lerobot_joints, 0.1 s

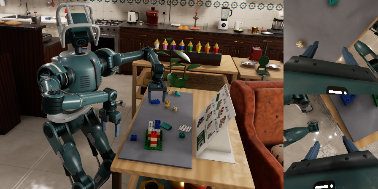R joints 95 42 -102 124 -92 80 -7, 354 -130 86, 0 0 -100, 100 0 0, 75. L joints 100 67 -100 118 -87 87 1, 394 288 122, 0 -1 -100, -76 -65 0, 78. Torso joints 371. Base. Camera 1107 -1067 811, -48 79 -39, 85 53 3
{"right_j1.pos": 95.4, "right_j2.pos": 41.7, "right_j3.pos": -102.4, "right_j4.pos": 124.4, "right_j5.pos": -91.8, "right_j6.pos": 80.2, "right_j7.pos": -7.4, "right_grip.pos": 68, "left_j1.pos": 99.7, "left_j2.pos": 67.1, "left_j3.pos": -100.5, "left_j4.pos": 117.9, "left_j5.pos": -87.2, "left_j6.pos": 86.6, "left_j7.pos": 0.6, "left_grip.pos": 71, "t1.pos": 370.7, "forward.pos": 0.0, "left.pos": 0.0, "turn_left.pos": 0.0}

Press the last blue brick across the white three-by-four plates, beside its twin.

{"right_j1.pos": 95.4, "right_j2.pos": 41.7, "right_j3.pos": -102.4, "right_j4.pos": 124.4, "right_j5.pos": -91.9, "right_j6.pos": 80.2, "right_j7.pos": -7.3, "right_grip.pos": 68, "left_j1.pos": 99.0, "left_j2.pos": 77.7, "left_j3.pos": -100.6, "left_j4.pos": 121.3, "left_j5.pos": -88.9, "left_j6.pos": 87.7, "left_j7.pos": -3.9, "left_grip.pos": 71, "t1.pos": 370.7, "forward.pos": 0.0, "left.pos": 0.1, "turn_left.pos": 0.0}
